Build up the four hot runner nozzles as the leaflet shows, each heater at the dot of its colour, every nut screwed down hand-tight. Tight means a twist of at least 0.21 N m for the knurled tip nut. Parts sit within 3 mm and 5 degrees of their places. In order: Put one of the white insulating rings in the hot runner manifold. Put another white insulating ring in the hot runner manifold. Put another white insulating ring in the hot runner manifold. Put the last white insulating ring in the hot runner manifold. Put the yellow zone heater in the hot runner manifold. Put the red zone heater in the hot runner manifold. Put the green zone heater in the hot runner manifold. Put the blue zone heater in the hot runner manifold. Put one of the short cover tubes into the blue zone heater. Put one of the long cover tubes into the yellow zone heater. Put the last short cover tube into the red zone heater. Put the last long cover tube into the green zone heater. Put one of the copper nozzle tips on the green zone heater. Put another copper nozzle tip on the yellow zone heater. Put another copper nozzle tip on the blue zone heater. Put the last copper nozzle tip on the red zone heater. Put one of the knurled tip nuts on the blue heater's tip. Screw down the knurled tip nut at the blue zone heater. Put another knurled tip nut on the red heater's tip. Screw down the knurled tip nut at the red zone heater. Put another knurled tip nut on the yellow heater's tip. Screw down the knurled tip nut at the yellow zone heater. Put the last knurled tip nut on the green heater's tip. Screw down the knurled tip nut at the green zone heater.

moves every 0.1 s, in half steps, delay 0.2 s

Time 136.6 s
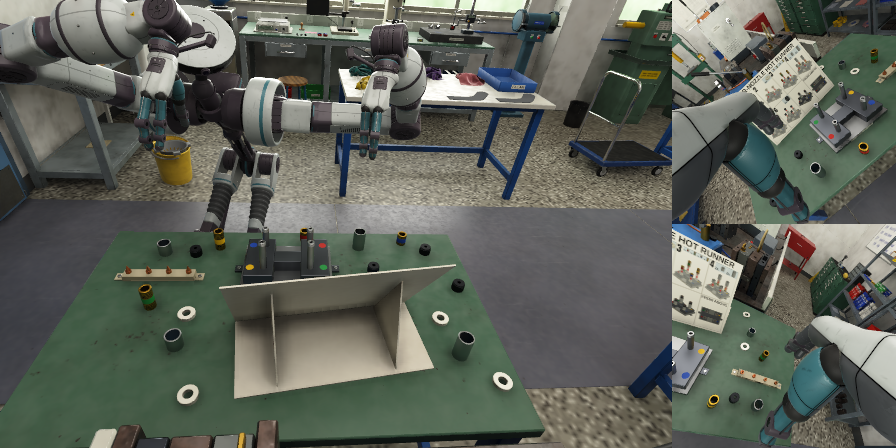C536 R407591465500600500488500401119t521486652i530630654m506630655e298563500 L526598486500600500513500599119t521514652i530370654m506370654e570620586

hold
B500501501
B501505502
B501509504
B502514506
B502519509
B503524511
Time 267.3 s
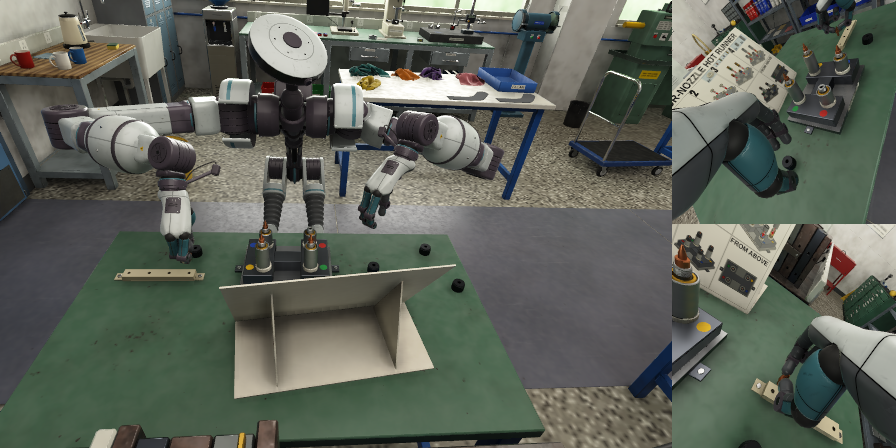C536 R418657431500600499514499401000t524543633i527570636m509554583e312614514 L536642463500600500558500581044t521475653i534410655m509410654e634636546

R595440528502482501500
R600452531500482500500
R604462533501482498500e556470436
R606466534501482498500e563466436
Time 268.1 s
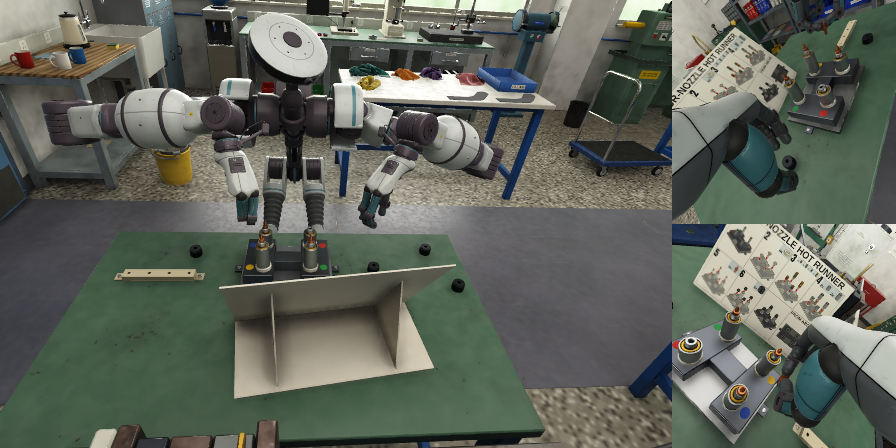C536 R456636443500600499537499407000t524543633i527570636m509555584e331601490 L536642463500600500558500581044t521475653i534410655m509410654e634636546

R610496535501482498500m500499500e585482442
R606508534500482500500e588490444
R590528529500484500500m500500501e573504453
R569540521499486497500e555512468
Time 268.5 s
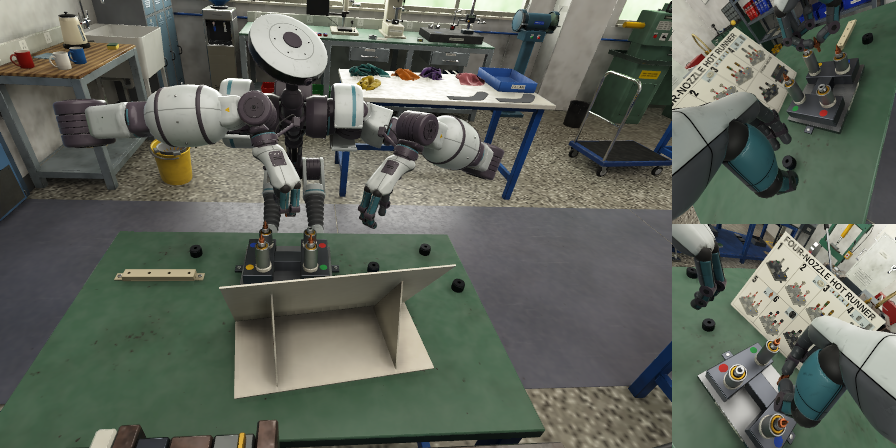C536 R479634450500600500549500413000t524543633i527570636m509554584e348596477 L536642463500600500558500581044t521475653i534410655m509410654e634636546

R539546512499490497500
R516536505499494497500
R502520501i501497498
R500508500
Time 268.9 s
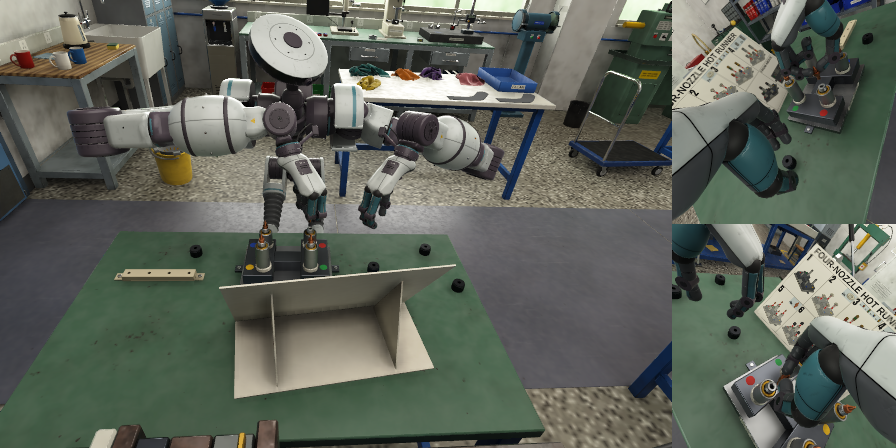C536 R492642454500600499556499417000t524543633i527570636m509555585e361597470 L536642463500600500558500581044t521475653i534410655m509410654e634636546

hold
hold
R501506498i500497499 L512506500500494500500t500499500i500502500m500502500
R501512498 L526512504500488500500m500501500
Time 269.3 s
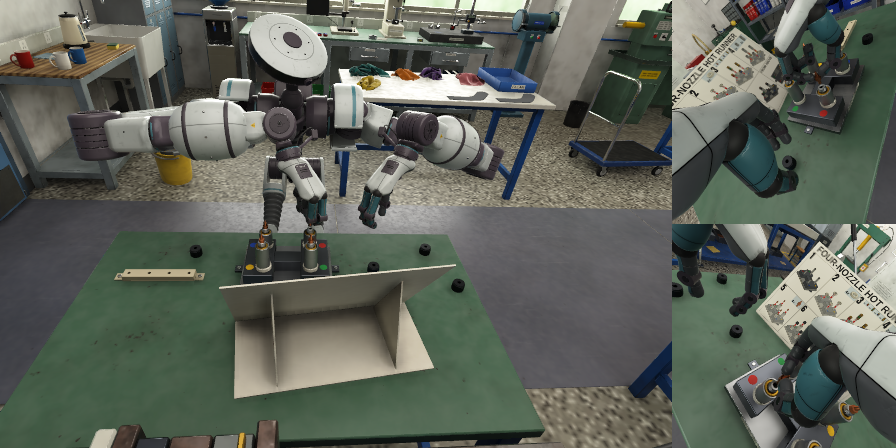C536 R492644454500600499556499417000t524543633i527570636m509555585e360599469 L536642463500600500558501581044t521475653i534410655m509410654e634636546

R502514501 L547522508500478500500t500495499i499503499m500502499
R502512501 L561528512500472500500t500498500i500501500m500501500
R502514501 L570534512500466500500t500498500i500502500m500501500
R500516500 L574536513500464500500t500497500i500502500m500502500
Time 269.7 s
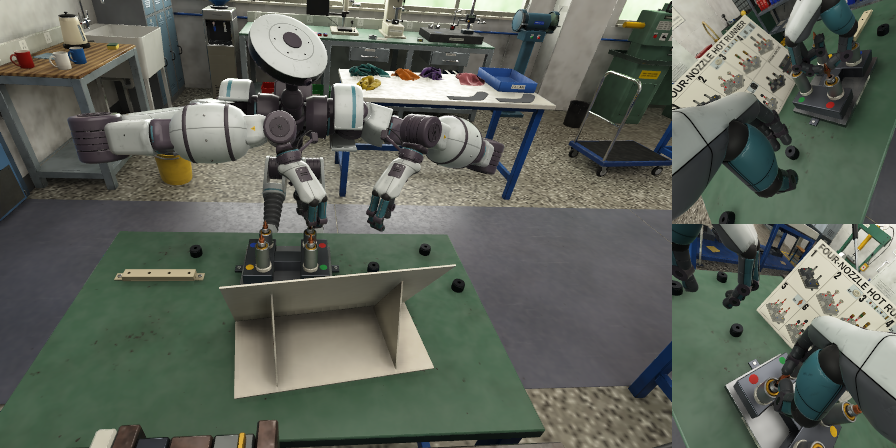C536 R492646454501600499557499417000t524543633i527570636m509555585e361601469 L542645463500600500549500587039t522472653i534413654m509411654e636635552

R499518502 L577538512500462500500t500501500i499500500m500500501
R499516502 L577536512498462499500t500501500i500499500m500500501
R500510500 L577536512498462499500i500498500m500499500
L574534513500464500500
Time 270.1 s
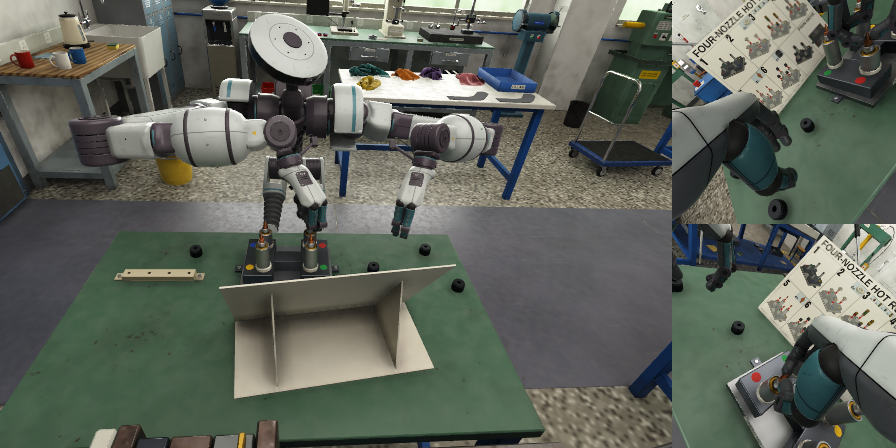C536 R492649454501600499556499417000t524543633i527570636m509555585e361602469 L558653466499600500525500597037t522471653i533414655m509412655e640626571

L568532511500468500500
L558528510498472499500
L542522507499480497500
Rt501504499m500500499 L527512505501486498500
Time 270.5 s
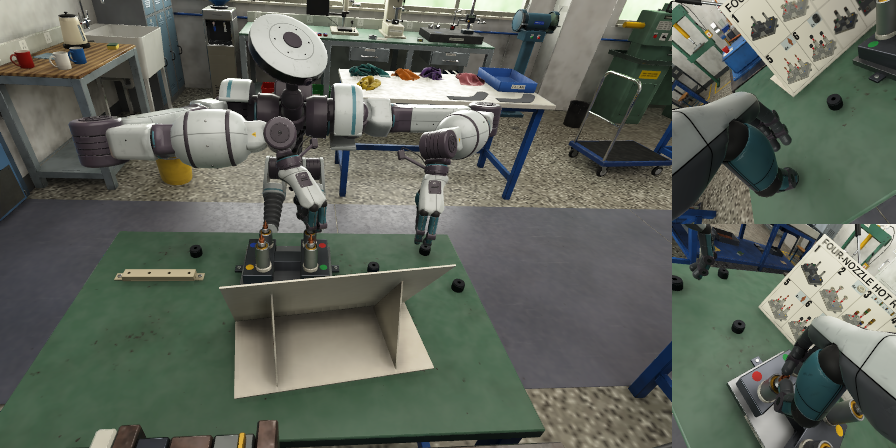C536 R492649454501600499556499417000t524543633i527570636m509555585e360603469 L572659468499600500501500600039t521472653i533412655m509412654e641614586

Rt501504498i501496498m500500498 L513506501
L506502499500498500500
Rm500500498
R500502500 L500500500
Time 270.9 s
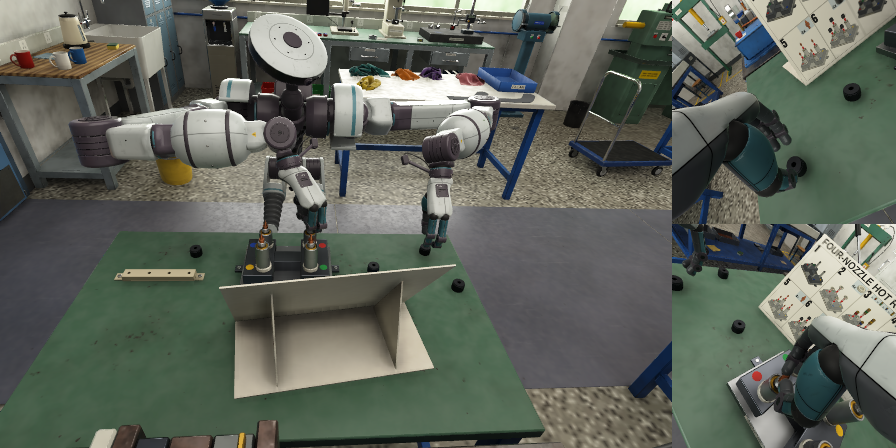C536 R492649454501600499556499417000t524543633i527570636m509555583e360603469 L577661469500600500492500600039t521472653i533412655m509412654e640610591

Rt500503499i500497499 L500504500
R500502500500498500500t500501500i500499500 L500516500
Rt500499500i500501500m500500501 L500530500
L500538500
R500502500502498501500t500498500i500501500 L501540498
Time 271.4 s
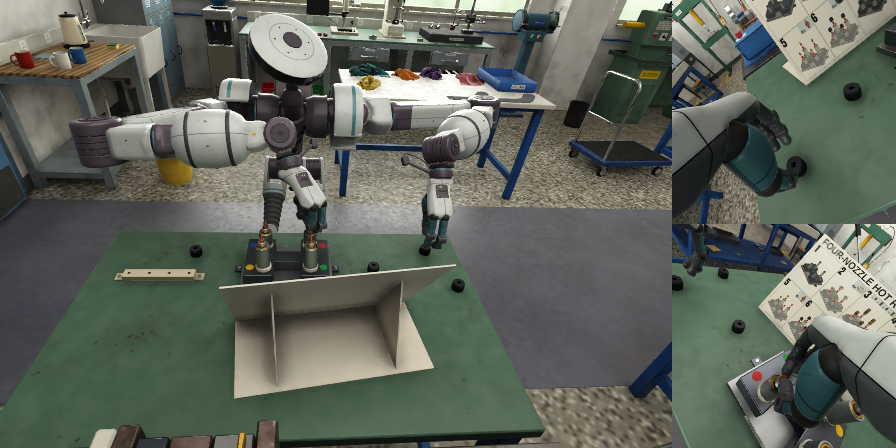C536 R492649454501600499557499418000t524543633i527570636m509555582e360603469 L577663469500600500492500600039t521472653i533412655m509412654e640610591

Rt500498500i500502500 L502534501
R500496500t500496500i499504500 L500524500
R500482500t500496500i499507500m500500503 L500510500
R498464499498502499500t500498500i499505500m500499506e500476504 L500504500
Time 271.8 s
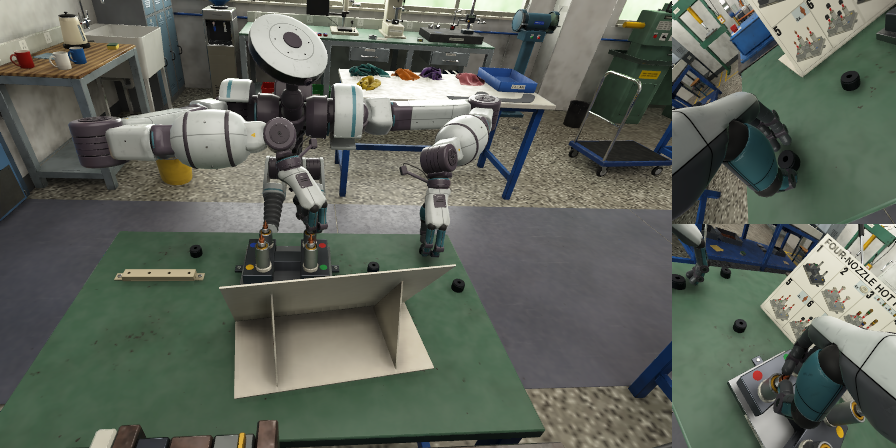C536 R492650454500600500558500418002t524541633i527571636m509555583e360603469 L577670469500600500493500600039t521472653i533412655m509412654e640610591

R492448498t501500500m500500507e494464510
R481438493500498500500m500500506
R454444483500494500500
R425462470500490500500m499500503
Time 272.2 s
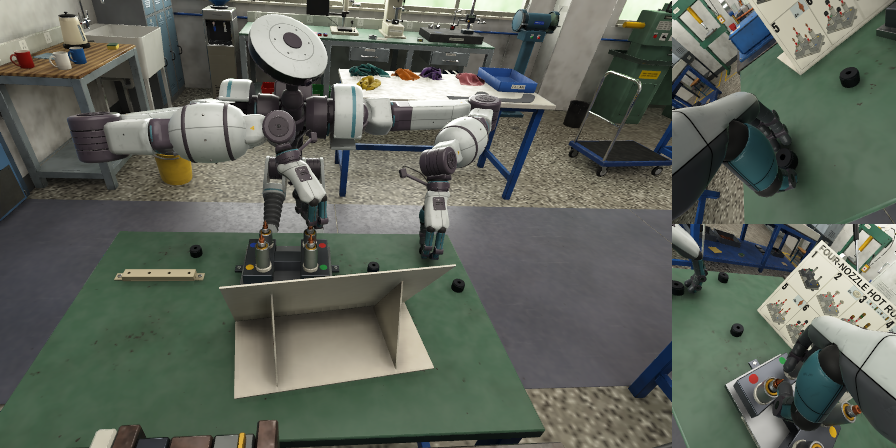C536 R491644454500600499557499418008t524538633i526578636m509554588e360599470 L577672469500600500493500600039t521472653i533412655m509412654e640610591

R404480462500488500500
R396492459502488501500e406522562 L498500499500498500500
R395500461502488501500e407524567 L500500500
R396502459500488500500e416528568
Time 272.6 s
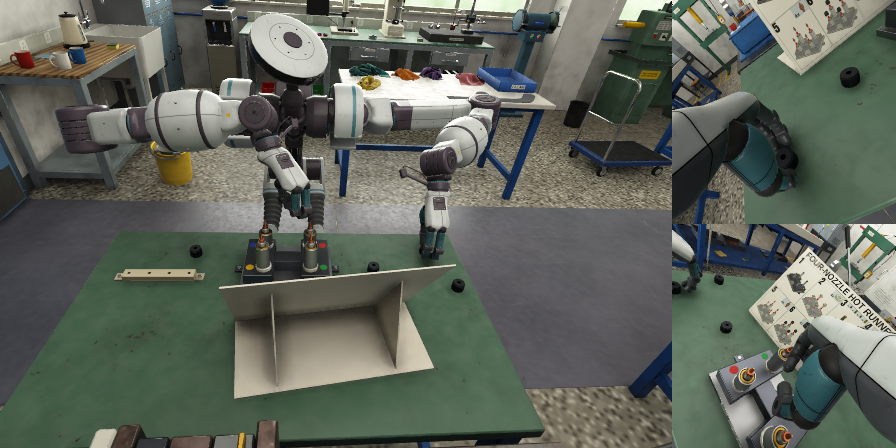C536 R478635449500600499562499422007t524538633i526578636m508554593e347600478 L577672469500600500493500600039t521472653i533412655m509412654e640610591

R396504459500490500500e424530566 Le502508501
R394506458502490501500e432528564
R396508459502488501500e441526562
R396506459500488500500e445524563
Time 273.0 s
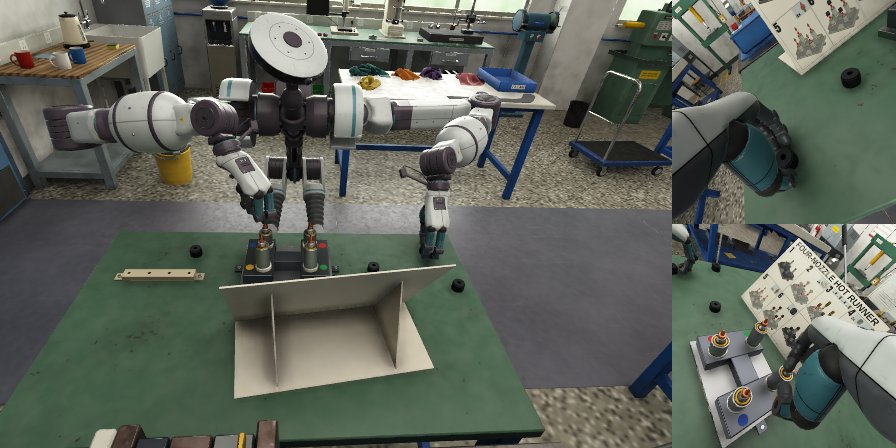C536 R457635441500600499569499427007t524538633i526578636m508554593e330605491 L577672469499600499492500600039t521472653i533412655m509412654e640610591

R395506461500488500500e452522559
R393506460500490500500e459518555
R396506459502490501500e466514547
R399506459502488501500e472510542
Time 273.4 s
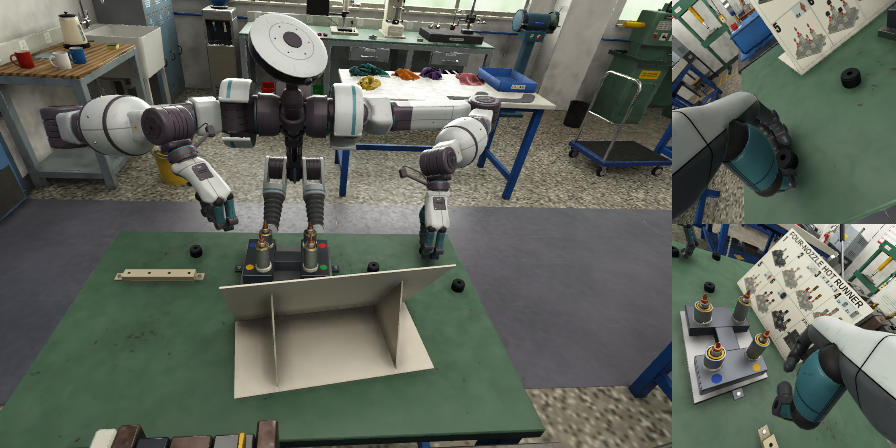C536 R435636433501600499575499433007t524538633i526578636m508554593e318610504 L577672469500600499492501600039t521472653i533412655m509412654e640611591

R409512465500490500500
R422516471499492502500
R447520479499494502500
R472520488
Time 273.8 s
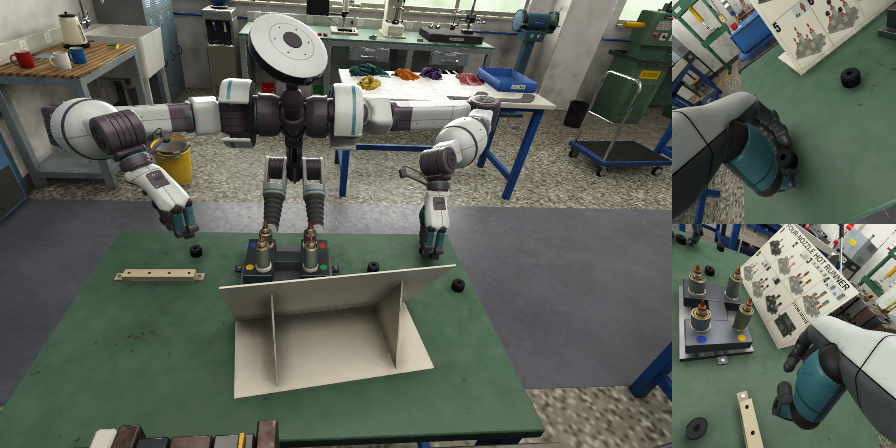C536 R415638425501600499580499439007t524538633i526578636m508554593e312613514 L577672469500600499492500600039t521472653i533412655m509412654e640611591

R489514495502498501500
hold
hold
hold
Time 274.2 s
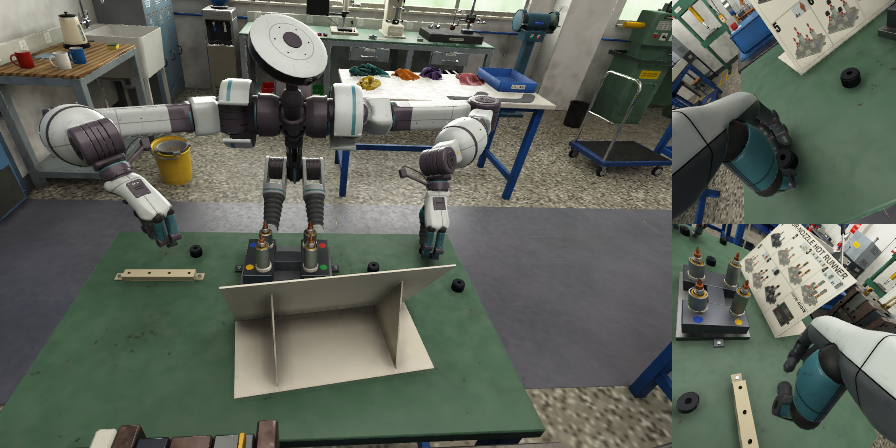C536 R407642422500600499581499442007t524538633i526578636m508554593e310615516 L577672469500600500492500600039t521472653i533412655m509412654e640611591

Rt500499501i500502502m500500501
Rt500492510i498512512m500501511
Rt500473520i499529519m499518542
Rt498457518i503543515m498545557
Rt500459508i508537505m499571545
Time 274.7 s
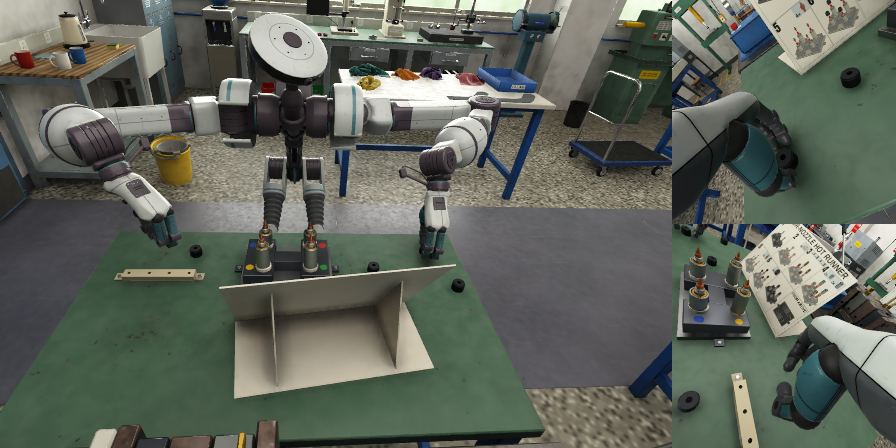C536 R407641422500600499582500442011t524536636i526582640m508554596e311615516 L577672469500600500492500600039t521472653i533412655m509412654e640611591

Rt498475499m501550521
Rt498489497i505507498m503530502
Rm502513499
hold
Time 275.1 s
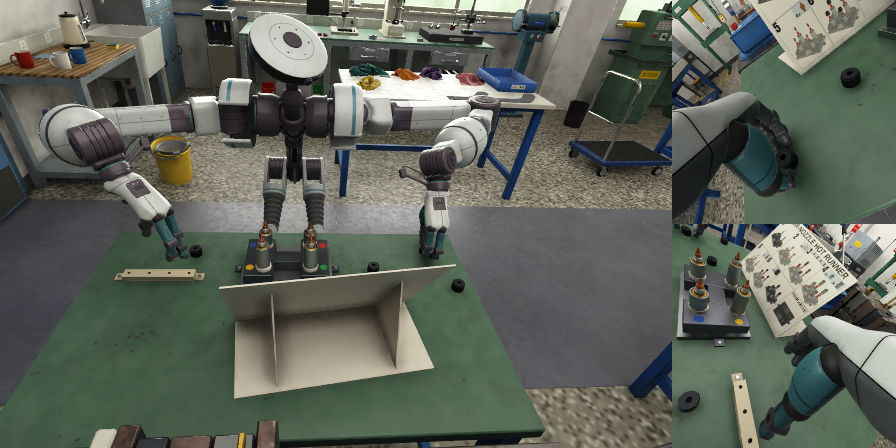C536 R407641422500600500582500442111t524490653i531628654m507617655e311615516 L577672469500600500492500600039t521472653i533412655m509412654e640611591

Ri501503499
hold
hold
R502504504t500508502i500498500m500497500 Lt500498500i500502500m500503500
R502508508t500512501i500494500m500493500 Lt500495500i500506500m500506500
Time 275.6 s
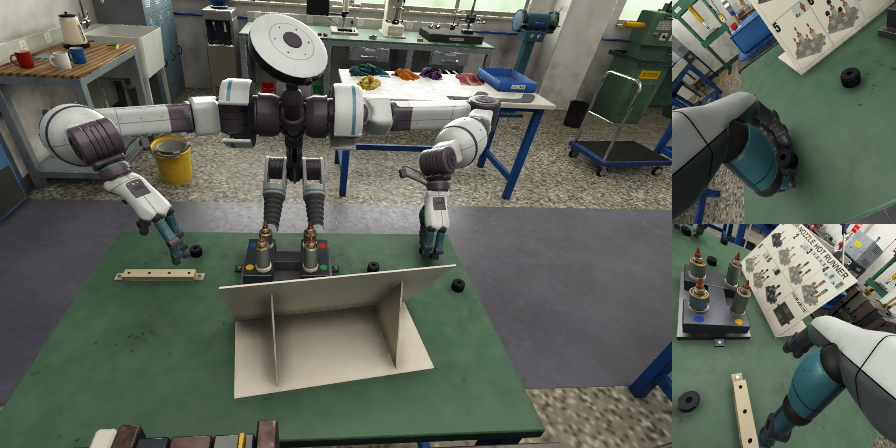C536 R407641422500600499582500442119t522486652i533628654m509630654e311615516 L577672469500600500492500600039t521472653i533412655m509412654e640611591

R504512517t500514501i500492500m500490500 L500500500500498500500t500491500i500509500m500509500
R504514524t500512500i501492499m500489500 Lt500490500i500511500m500510500
R504518531t500511500i501492499m500489500 Lt500503500i500505500m500505500
R505522534t500511500i500491500m500489500 L500500500500498500500t500500499i500501499m500501499
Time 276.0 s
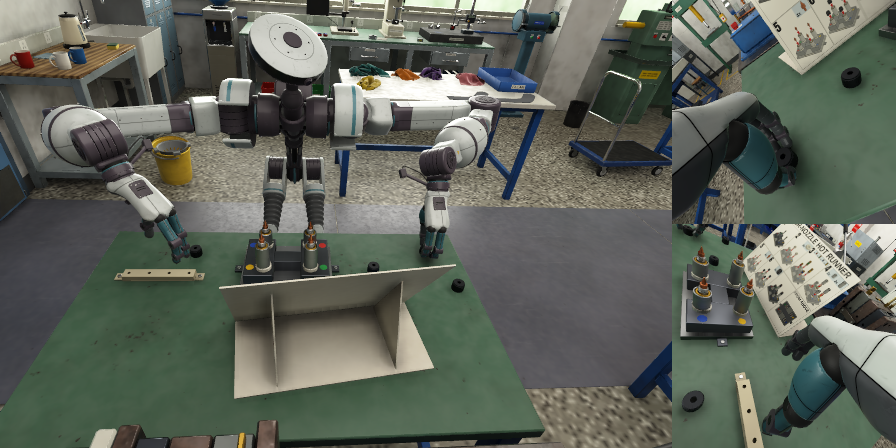C536 R408643424500600500581500442100t522500653i533619655m509621654e310616517 L577672469500600500491500600026t522466653i534419655m509419655e640611591

R506526539t500511500i500490500m500490500 Lt501492498i499503499m500503498
R508528545t500511500i500490500m500490500 L500498500t501484496i499504498m500504497
R508528547t500511500i500489500m500489500 L498480499t501483496i499506498m499506498
R508530547t500509500i500489500m500489500 L491460499500502500500i499508498m499507498
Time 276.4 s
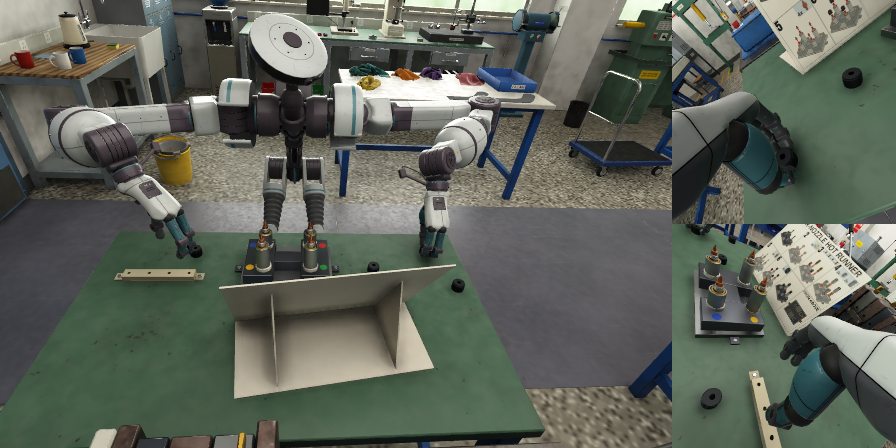C536 R409648432500600499582500442074t522513653i534607655m509608654e308617522 L577672469499600500490500599024t522466653i534421655m509421654e640611591

R508530547t500508500i500489500m500489500 L470438496500500500500
R507530546t500507500i500489500m500489500e483498534 L447424491500496500500
R507528542t500499500i500499500m500499500 L423426488500492500500
R505524538t500506499i500497499m500497499 L407436487502492501500
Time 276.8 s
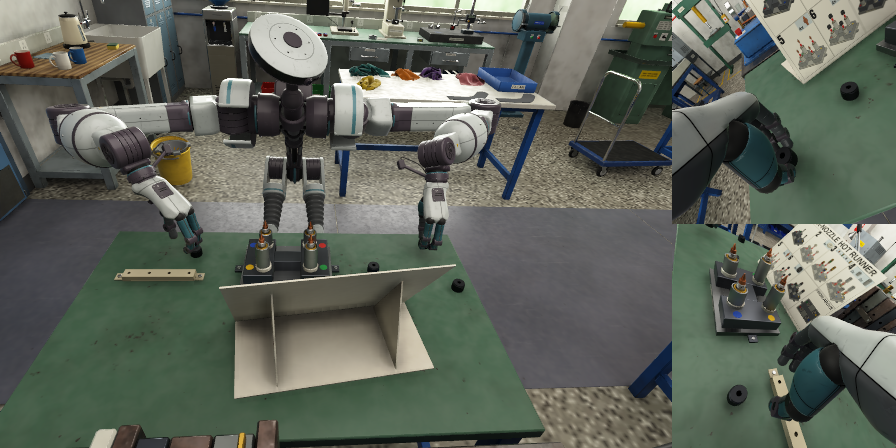C536 R411654441500600499581500442049t522524653i534594655m509594654e305619528 L574663468499600499490501599022t522464652i534421655m509421654e640613589

R506522532t500499500i500497500m500498500 L398446487502492501500e480592342
R506520529t500499500i500499500m500499500 L396452485501492498500e463582324
R504516524t500504500i500497500m500498500 L392458485501492498500e448566318
R504514521t500500501i500499500m500499500 L387464485501490498500e432550313
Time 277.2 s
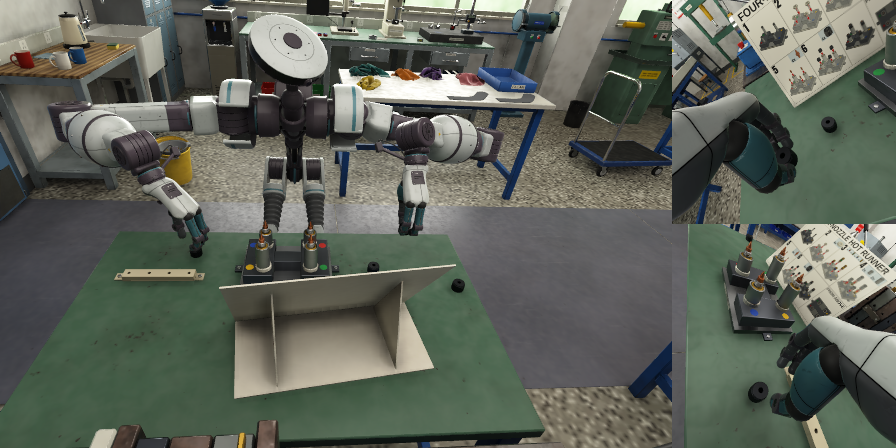C536 R412659449500600499581500442042t522527653i534589654m509590654e303618533 L555650466498600499484501599022t522464652i534421655m509421654e639630565

R501510514t500501500i500499500m500499500 L387466482501490498500e418530316
R501506510t500506499i499496500m500496500 L387466482501492498500e409512327
R500504507t500501500i500499500m500499500 L392468485501492498500e419478354
Ri500501500 L402470487501492498500e434434389
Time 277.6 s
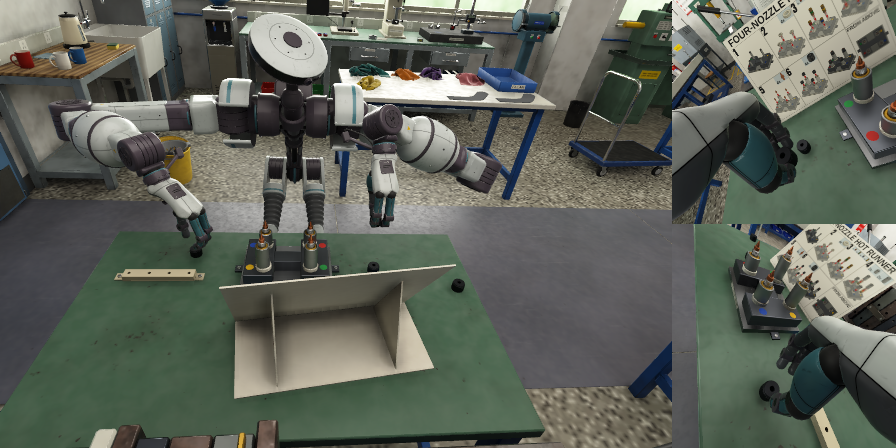C536 R413661452500600500581500442041t522527653i534588654m509589654e302618536 L534643463499600499478501597022t522464652i534421655m509421654e627640530

L404470488501494498500e443404409
R500498500i500501500 L398468487500494500500e439392416
L390468484500492500500e424390413
L388466483500492500500e415394420
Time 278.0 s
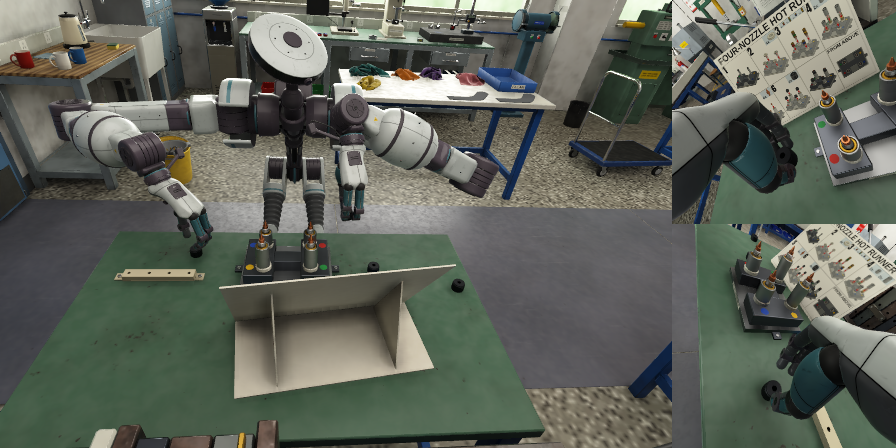C536 R413662453500600500582500442039t521529653i534588655m509588654e301618537 L513637460500600500473500596022t522464652i534421655m509421654e612629505

L387468485500492500500e406394428
L386470486499492502500e404382443
L385478485499492502500e404374457
L386488484499492502500e403370471
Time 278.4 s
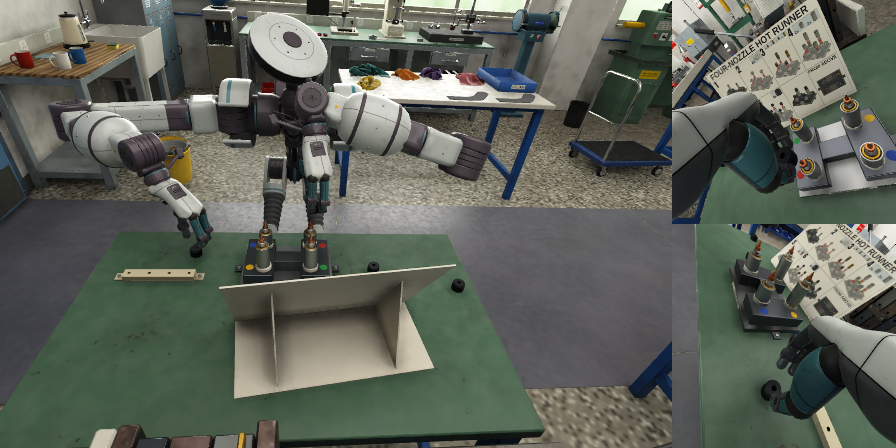C536 R413662453500600500582500442039t521529653i534588655m509588654e302618536 L491631457500600500467500594022t522464652i534421655m509421654e595608489

L395504484499492502500e402386480
L412522486499492502500e414410487
L440538491499494502500e437462485
L468538494499496502500e467498485
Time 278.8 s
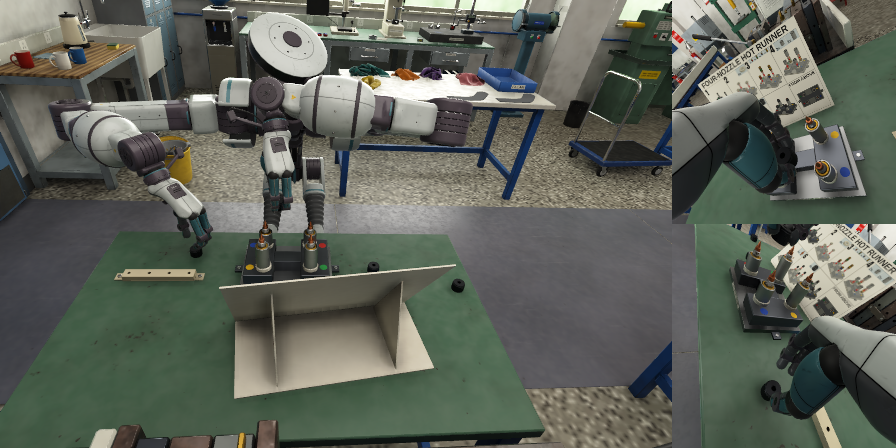C536 R413661453500600500582500442039t521529653i534588655m509588654e302618537 L468630454500600500461500592022t522464652i534421655m509421654e574582481

L489530498t500486496e488516488
L500514500e500512496
Le503506499
L499498502
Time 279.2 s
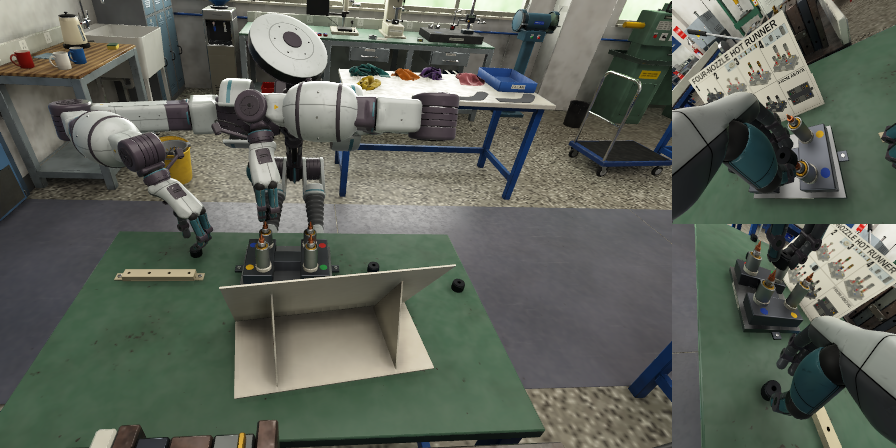C536 R413662453500600500582500442039t521529653i534588655m509588654e301618537 L462637453500600500459500591022t522464652i534421655m509421654e565578479

hold
hold
L500514500
L497526501
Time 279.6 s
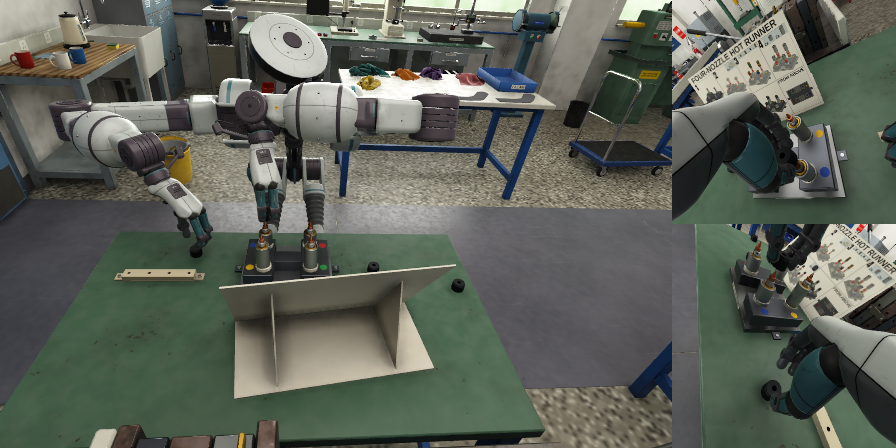C536 R413661453500600499582500442039t521529653i534588655m509588654e301619537 L462637453500600500459500591022t522464652i534421655m509421654e565579478

L497534501
L500532500
L500526500e502508497
L500520500
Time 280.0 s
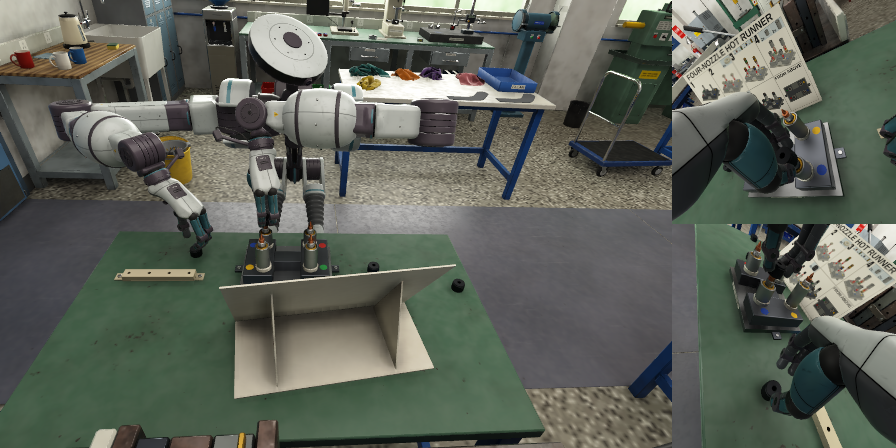C536 R413662453500600500582500442039t521529653i534588655m509588654e301619537 L462642453500600500459500591022t522464652i534421655m509421654e565581477

L500516500
L502518501500504500500
L500512500500530500500
L500504500502558501500e565518524
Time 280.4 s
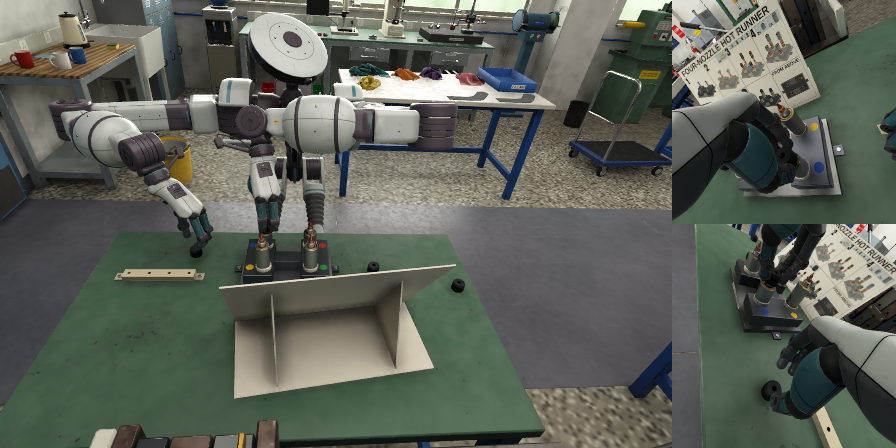C536 R413661453500600499582500442039t521529653i534588655m509588654e302618537 L462646453500600500459500591022t521464652i534421655m509421654e565583477

L502502501502586501500
L502502501501602503500e609544548
L502502501501604503500
L502502501501600503500e589536550
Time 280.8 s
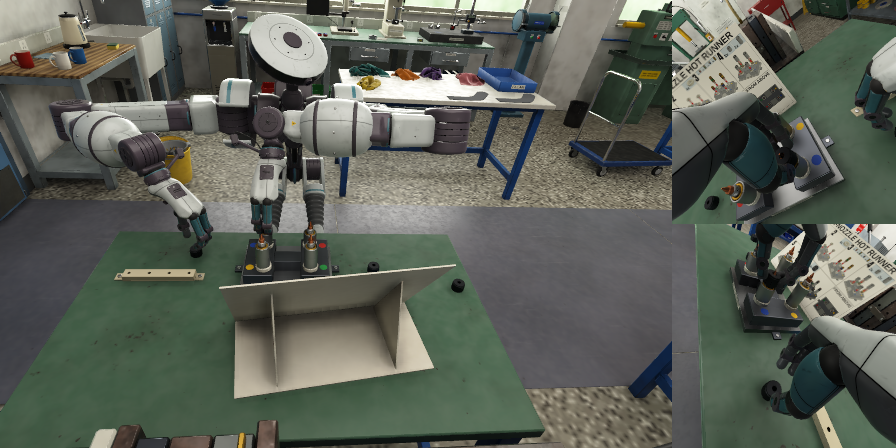C536 R413661453500600499582499442039t521529653i534588655m509588654e302619537 L462647454501600500502500600022t521464652i534422655m508421654e575587480

L500502500501594503500
L500502500501588503500e552536530
L501502498502582504500
L501502498502580504500
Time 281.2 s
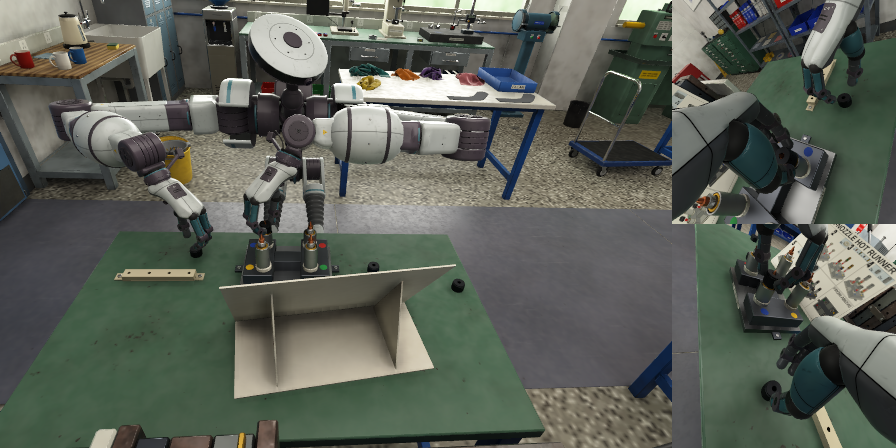C536 R413661453500600499582500442039t521529653i534588655m509588654e301619537 L462647454501600499565500576022t521464652i534422654m508421654e592594489

L500502500502580504500
L500502500502582501500e489546484
Re500504500 L498502499502584501500
L498502499503586499500
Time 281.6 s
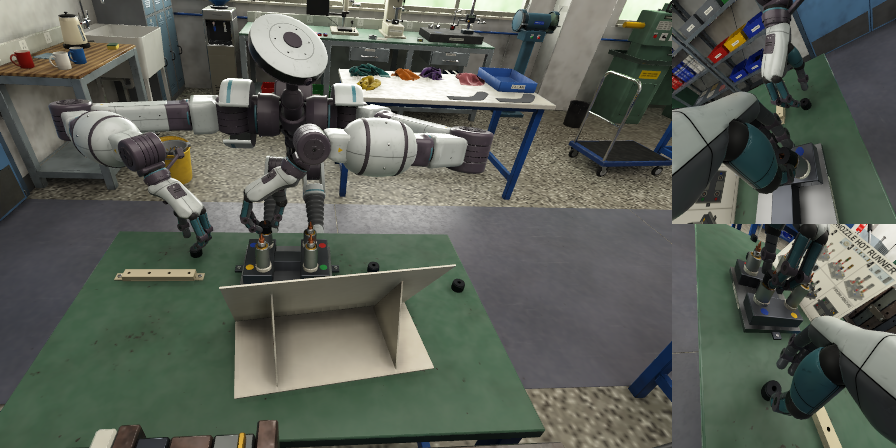C536 R413661453500600499582500442039t521529653i534588655m509588654e301618537 L462647454500600499595501530022t521464652i534422654m508421654e596603490

L499502497503590499500
L499502497501602498500e423538446
L498502499501612498500
L497502498501616498500t499487497i498508497e394512439
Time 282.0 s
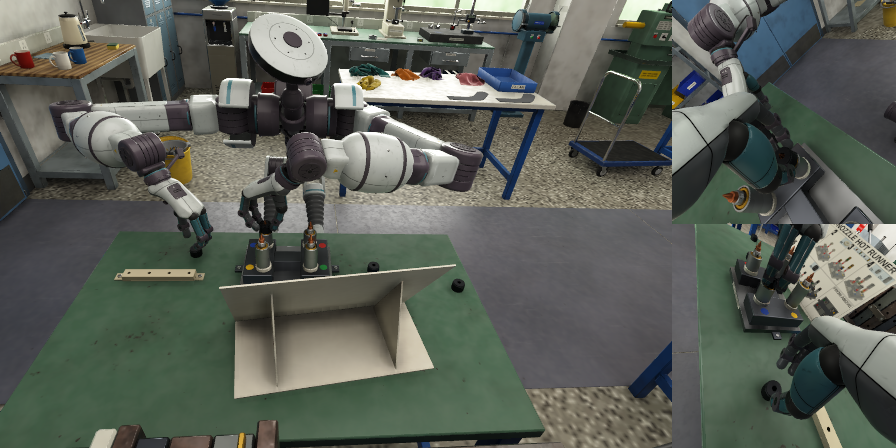C536 R413662453500600499582500442039t521529653i534588655m509588654e302619537 L462647453499600499595500469022t522464652i534422655m508422654e589613484

L497502498502616497500e389494444
L497500498500618496500e389484451
L496502500500618496500e395454461
L496502500499618497500e403400475
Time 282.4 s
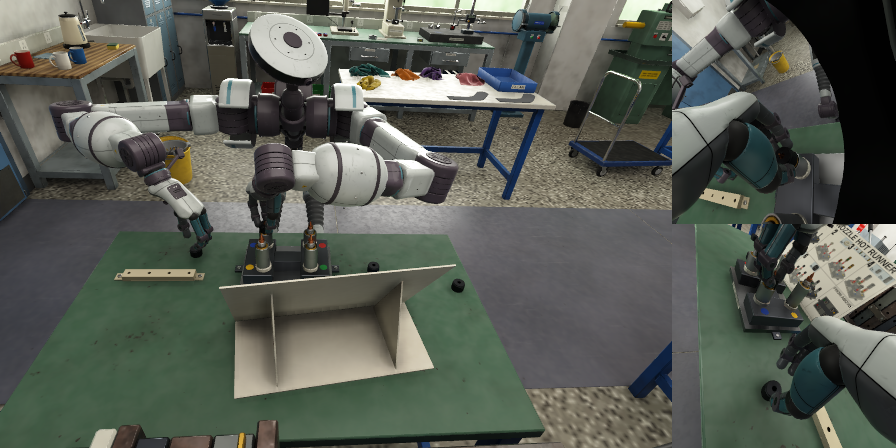C536 R413662453500600500582500442039t521529653i534588655m509588654e302619536 L462647453498600499544500410022t522464652i533422654m508422654e571617473

L496500500499616497500e409356491
L496500500498614496500e416360502
L497500498498612496500e424374512
L497500501498600496500e439390519
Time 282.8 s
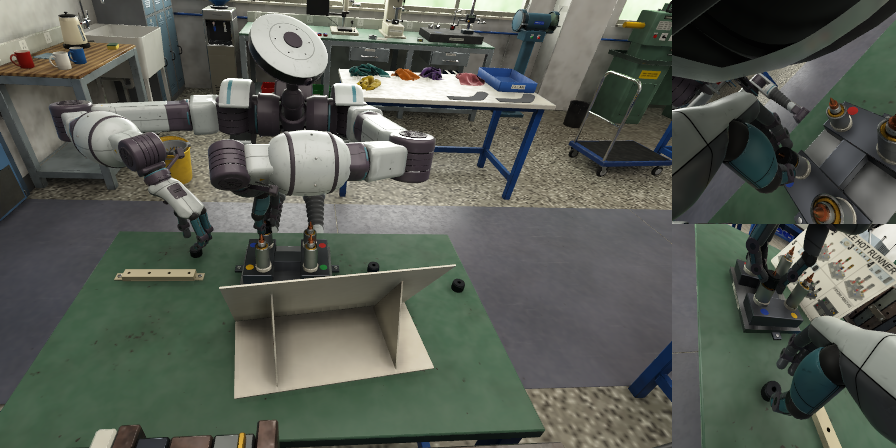C536 R413662453500600500582500442039t521529653i534588655m509588654e302619536 L462647453498600500465500406022t522464652i533422654m508422654e552600468

L497500501499584497500e458418519
L497500501499552497500
L500500500498522499500
hold
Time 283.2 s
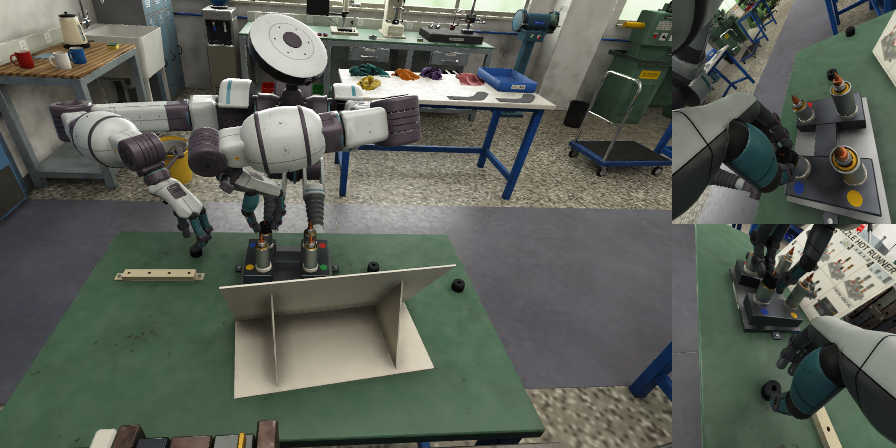C536 R413661453500600499582500442039t521529653i534588655m509588654e302619536 L462647453499600501415500447022t522464652i533421654m508421654e541579471

hold
Lt498490498i499507499m501506498
L497502501t499496499i500503499m500502499
L498502499500498500500t500501500i500499500m499500500e494494501
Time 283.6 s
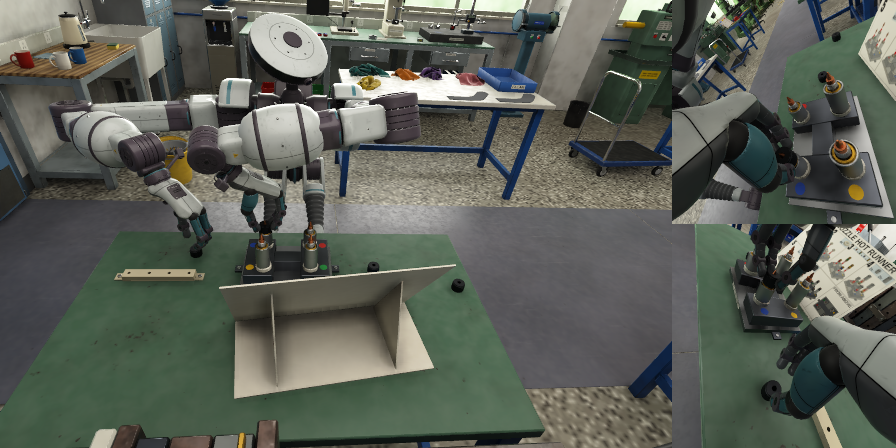C536 R413662453500600500582500442039t521529653i534588655m509588654e301619537 L462647453499600500413499451022t522464653i533421654m508421654e540578471

L498502499500494500500m499499500
L500500500500472500500t500501500m500499500
L500502500500446500500i500499500e509502501
L501502498500418500500t500503500i500498500m500498500e523500505
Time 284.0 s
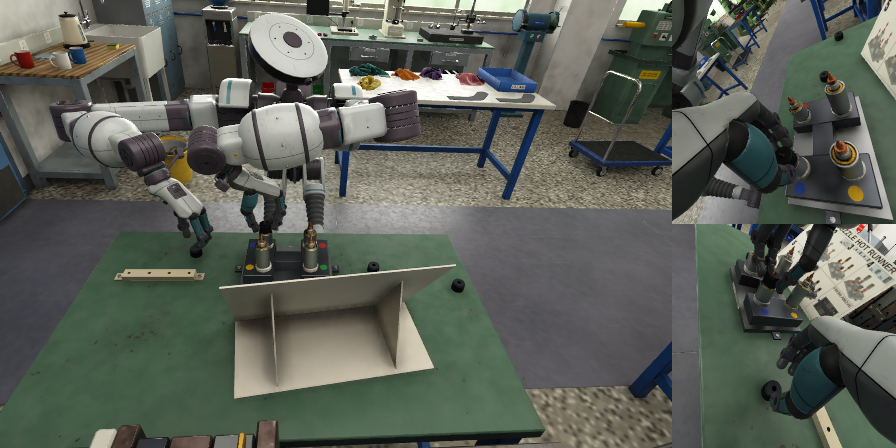C536 R413661453500600499582500442039t521529653i534588655m509588654e302619537 L462647453500600500415500448025t521466653i533419654m508420655e540577472

L501500498500400500500t500506500i500494500m500492500e540502508
L503500499502390501500t500506500i500493500m501492500e560502513
L503500499501388503500t500503500i500495500m501495500e580518514
L504498498501388503500i500499500e600548512
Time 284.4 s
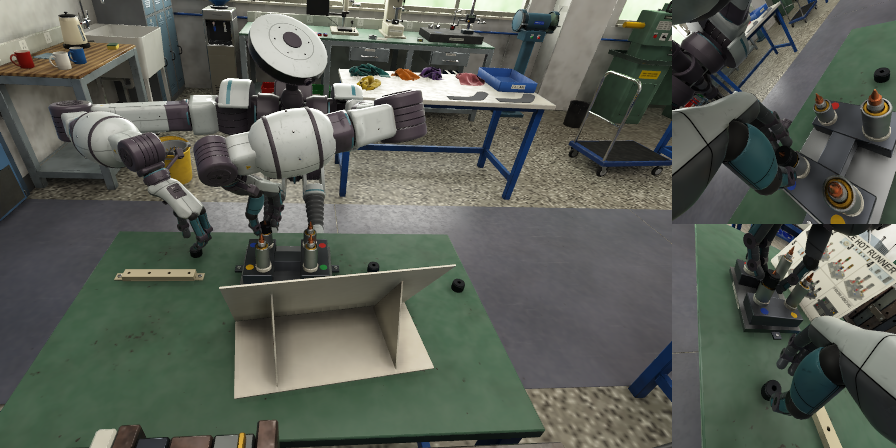C536 R413662453500600499582500442039t521529653i534588655m509588654e301619537 L462647453501600499459499409034t521470653i534415655m508415655e544577472

L504500500502388504500m500501500e614574514
L506500499502388504500e617558527
L504500500501388503500
L502496501500390504500e604484559
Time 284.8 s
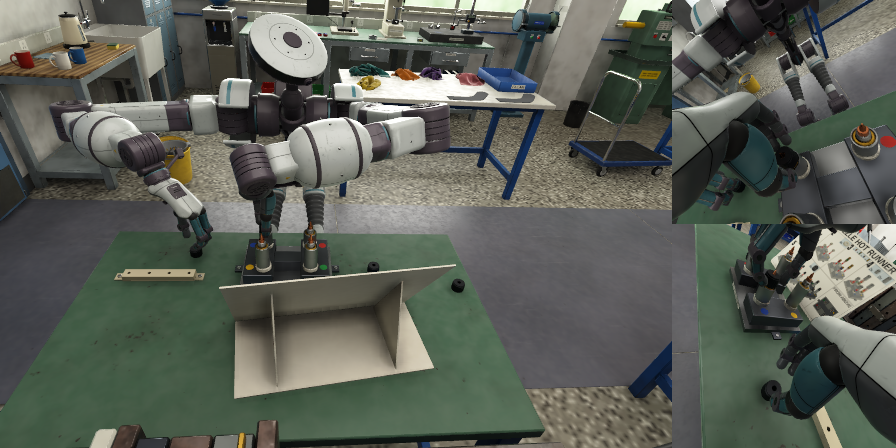C536 R413662453500600499582499442039t521529653i534588655m509588654e301619537 L462647453501600500535499406039t521471653i534413655m509412655e561584475

L502498504498390503500e594458569
L503498502498392503500e580440575
L502498501498398503500e557422575
L502498501497412505500e531410571
